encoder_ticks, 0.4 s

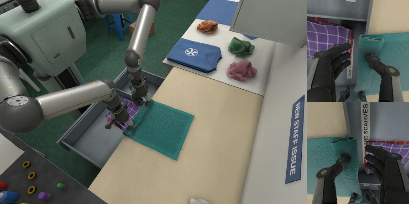R joints 97 22 -119 111 -61 -10 -3, 468 -80 801, 12 3 -99, -99 0 -12, 32, tips 0 -25 145, 23 25 146, 0 25 147, -23 24 147. L joints 99 22 -121 112 -59 -8 -3, 468 91 801, 11 -2 -99, 99 0 11, 32, tips 0 25 145, 23 -24 146, 0 -25 147, -23 -24 147. Torso joints 697. Base. Camera 833 -357 1592, -32 49 -81, 87 49 -4
3156,2296,696,3313,1353,1938,2013,32,0,-25,145,23,25,146,0,25,147,-23,24,147,3178,2300,666,3318,1373,1956,2010,32,0,25,145,23,-24,146,0,-25,147,-23,-24,147,697,0,0,2048

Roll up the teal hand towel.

3141,2285,669,3391,1356,1752,2093,35,0,-27,145,23,26,146,0,26,147,-23,25,147,3164,2286,640,3395,1374,1771,2084,34,0,26,144,23,-26,146,0,-25,147,-23,-26,147,696,0,0,2048
